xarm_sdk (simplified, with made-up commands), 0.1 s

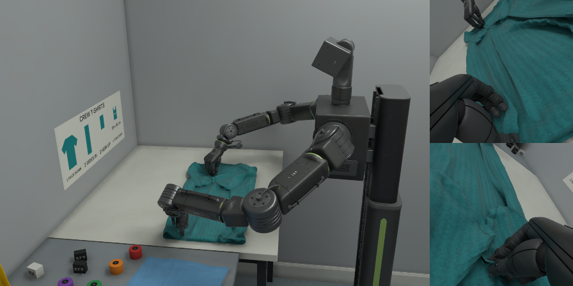R 556 -196 17, 2 3 -100, 55 83 4, 0, tips 12 34 106, 19 44 106, 2 41 107, -11 39 103, -23 40 92. L 540 270 20, 1 -4 -100, -19 98 -4, 30, tips 13 -18 105, 18 -61 106, 4 -61 105, -10 -61 103, -23 -63 92. Base. Camera 105 1427 775, 25 -91 -34, -97 -25 -3
right.set_servo_cartesian([555.9, -196.3, 16.9, 177.8, -0.1, 146.3])
right.set_gripper_position(0)
right.move_thumb(12.4, 34.1, 105.9)
right.move_index(18.8, 43.7, 106.0)
right.move_middle(1.9, 40.9, 106.8)
right.move_ring(-10.8, 38.7, 102.5)
right.move_little(-23.1, 39.7, 91.9)
left.set_servo_cartesian([539.8, 270.3, 19.8, -177.9, 0.2, -169.2])
left.set_gripper_position(316)
left.move_thumb(12.6, -18.2, 104.7)
left.move_index(17.5, -60.7, 105.9)
left.move_middle(3.5, -60.9, 105.0)
left.move_ring(-10.1, -60.8, 102.5)
left.move_little(-22.8, -62.7, 91.6)
base.move(0.0, 0.0, 0.0)

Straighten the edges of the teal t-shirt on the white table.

right.set_servo_cartesian([556.8, -196.2, 19.1, 177.8, -0.2, 146.4])
right.move_thumb(17.3, 73.5, 84.1)
right.move_index(15.8, 22.7, 96.0)
right.move_middle(5.0, 28.8, 99.6)
right.move_ring(-10.8, 38.6, 102.5)
right.move_little(-23.0, 39.7, 91.9)
left.set_servo_cartesian([539.9, 270.3, 18.5, -177.8, 0.1, -169.2])
left.move_thumb(13.6, -18.2, 103.7)
left.move_index(17.6, -60.7, 105.9)
left.move_ring(-10.3, -60.7, 102.2)
left.move_little(-22.7, -62.7, 91.6)
